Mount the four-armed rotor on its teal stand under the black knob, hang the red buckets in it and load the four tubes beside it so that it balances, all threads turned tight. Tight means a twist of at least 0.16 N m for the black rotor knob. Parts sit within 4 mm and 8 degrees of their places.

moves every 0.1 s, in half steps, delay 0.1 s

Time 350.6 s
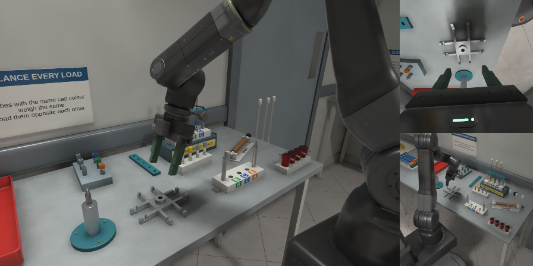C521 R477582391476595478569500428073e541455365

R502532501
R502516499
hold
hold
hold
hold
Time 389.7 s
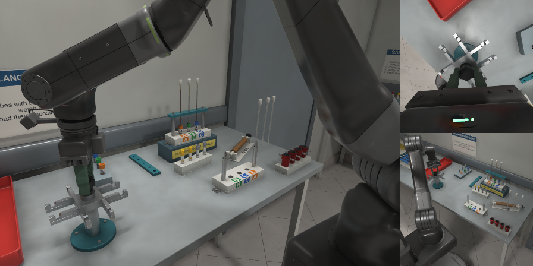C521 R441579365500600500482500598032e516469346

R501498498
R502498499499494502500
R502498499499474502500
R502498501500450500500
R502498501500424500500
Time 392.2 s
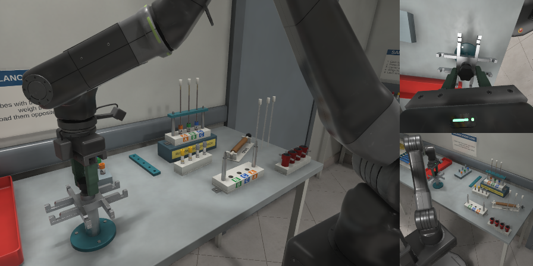C521 R441579364499600500584500445043e516469346

R502498501502392501500
R502498499500392500500
R502498499500396500500
R502498501502414501500
R502498501502436501500
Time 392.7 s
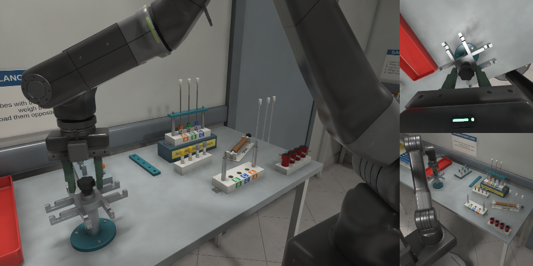C521 R441579364500600499592500540043e516469346

R502498501500464500500
hold
R502498499499498502500
R502498499499500502479
hold
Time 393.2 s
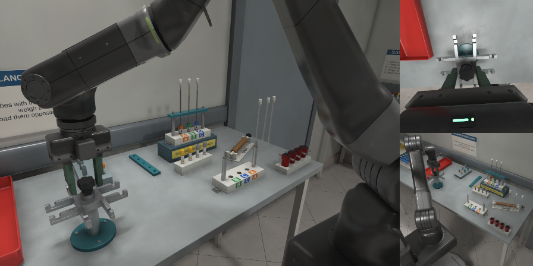C521 R440579365500600499575501566043e516469346

hold
hold
hold
hold
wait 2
R502498499500524500500
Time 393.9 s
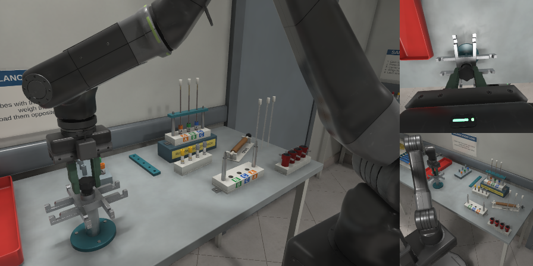C521 R441579365500600499575501566031e516469346

R502498499500552500500
R502498499500578500500
R502498499498596499500
R502498499498606499500
R502498499498608499500
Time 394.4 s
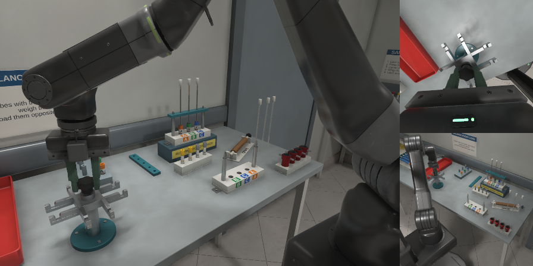C521 R441579365499600500598501518031e516469346

R502498499498608499500
R502498499498606499500
R502498499496606499500
R502498499496608501500
R502498499498608501500
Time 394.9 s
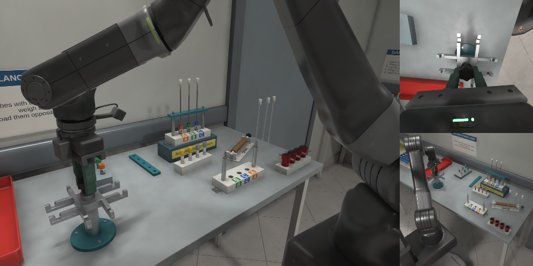C521 R440579365500600500569500427031e516469346

R502498499498608499500
R502498499498606499500
R502498499498606499500
R502498499496608501500
R503498497496608501500
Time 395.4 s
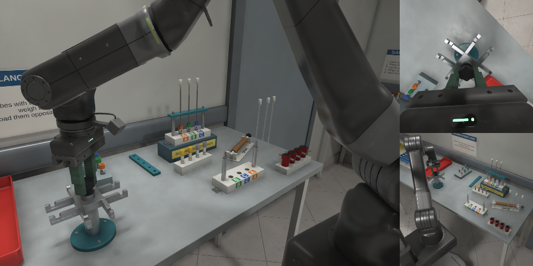C521 R440579365500600501466501406031e516469346

R503498497496608501500
R503500497498606501500
R503500497498606501500
R503500497496608501500
R503500497496608501500
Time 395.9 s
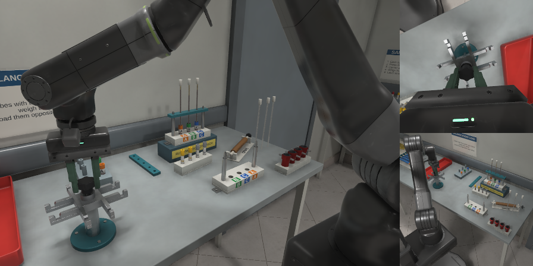C521 R440579365500600501405500468031e516469346

R503498497498608501500
R501498496498606501500
R501498496498606501500
R501498496498608501500
R501498498498604501500
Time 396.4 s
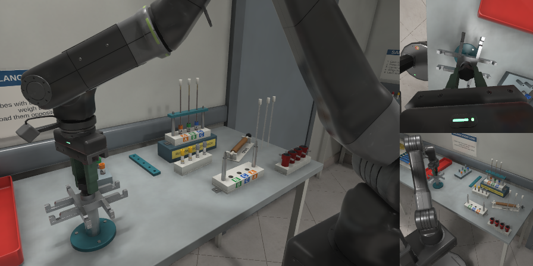C521 R441579365500600500422500562031e516469346

R501498498498588501500
R501498498498566501500
R501498498498536501500
hold
hold
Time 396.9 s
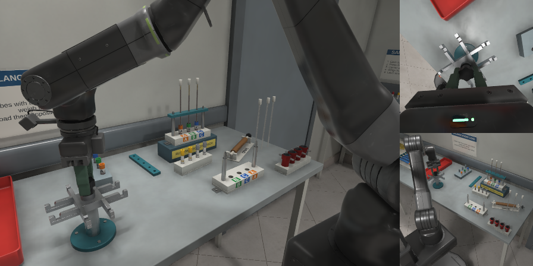C521 R441579365501600500480500598031e516469346

R501498498499500502513
hold
hold
hold
R502498499499496502500
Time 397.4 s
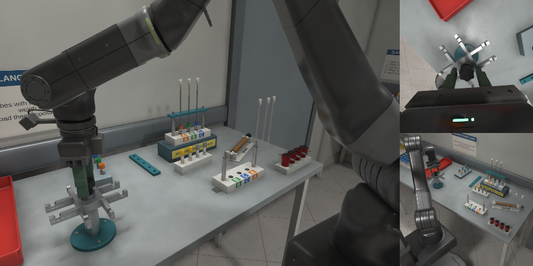C521 R440579364500600500481500598044e516469346

R502498501499476502500
R502498501500450500500
R502498501500422500500
R502500499500402500500
R504498501502394501500
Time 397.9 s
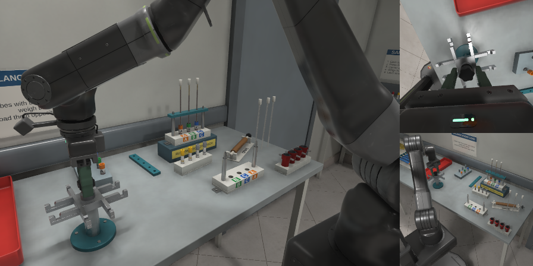C521 R440579364500600499440500580044e516469346

R502498501502394501500
R502498499502394501500
R502498499500392500500
R502498501500392500500
R502498501501394502500
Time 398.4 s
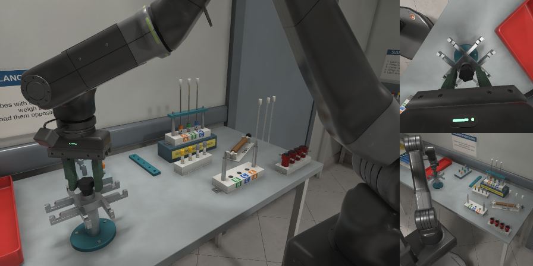C521 R440579365500600499401500483044e516469346

R502498501501394502500
R502498499502392501500
R502500501502392501500
R502498501502394501500
R504498501502394501500
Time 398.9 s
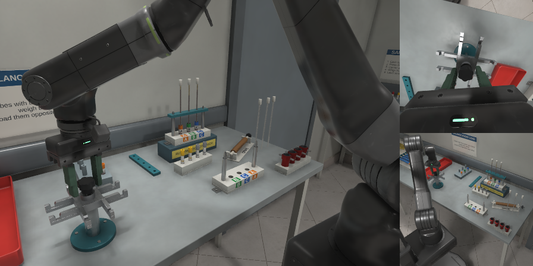C521 R440580365499600500460499408044e516469346

R502498499502392501500
R502498499500392500500
R502498499500394500500
R502498501502394501500
R502498501502392501500
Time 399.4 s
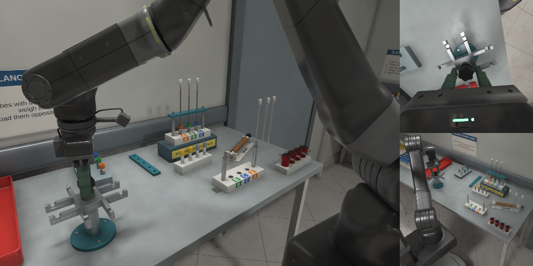C521 R440580365500600499556499417044e516469346

R502498501502392501500
R502498501502394501500
R502498499501394502500
R502498499501394502500
R504498501502392501500
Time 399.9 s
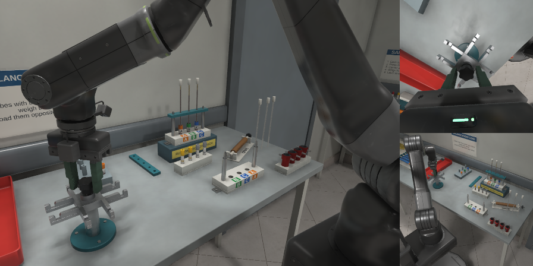C521 R440579364499600499600501502044e516469346

R502498501502396501500
R502498499500414500500
R502498499500434500500
R502498501500464500500
hold
